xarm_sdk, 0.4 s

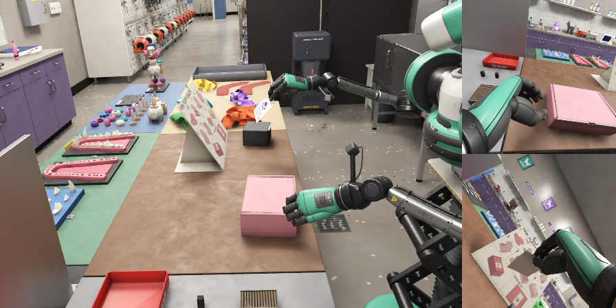R 555 -421 1054, 78 -14 -61, 61 39 69, 0, tips 15 42 123, 20 52 126, 4 53 124, -12 46 120, -27 50 110. L 497 176 940, 29 -69 -66, -94 -32 -8, 24, tips 15 -28 124, 21 -66 126, 4 -67 125, -13 -67 121, -27 -69 109. Base. Camera 564 1059 1476, 10 -91 -40, -99 -9 -5
right.set_servo_cartesian([554.5, -420.7, 1053.9, 131.9, 23.0, 99.2])
right.set_gripper_position(0)
right.move_thumb(15.0, 41.7, 123.3)
right.move_index(20.3, 51.9, 125.5)
right.move_middle(4.0, 53.3, 124.4)
right.move_ring(-12.1, 46.3, 120.4)
right.move_little(-27.1, 50.2, 109.5)
left.set_servo_cartesian([496.8, 176.0, 940.1, -173.1, -48.0, -76.3])
left.set_gripper_position(210)
left.move_thumb(15.1, -27.8, 124.3)
left.move_index(21.3, -66.4, 125.5)
left.move_middle(4.1, -66.6, 125.3)
left.move_ring(-12.7, -67.4, 121.2)
left.move_little(-27.0, -69.1, 109.4)
base.move(0.0, 0.0, 0.0)

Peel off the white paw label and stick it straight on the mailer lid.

right.set_servo_cartesian([551.2, -321.0, 1052.6, 133.1, 15.6, 94.0])
right.set_gripper_position(4)
right.move_thumb(17.0, 54.8, 118.3)
right.move_index(19.9, 42.3, 121.7)
right.move_middle(4.2, 49.4, 122.6)
right.move_ring(-12.0, 46.3, 120.5)
right.move_little(-27.2, 50.9, 109.5)
left.set_servo_cartesian([521.0, 158.9, 947.1, -168.8, -43.1, -95.1])
left.set_gripper_position(212)
left.move_thumb(15.5, -27.4, 124.3)
left.move_middle(4.0, -67.4, 125.3)
left.move_ring(-12.8, -67.4, 121.2)
left.move_little(-27.1, -68.9, 109.3)
base.move(-0.2, 0.0, 0.0)
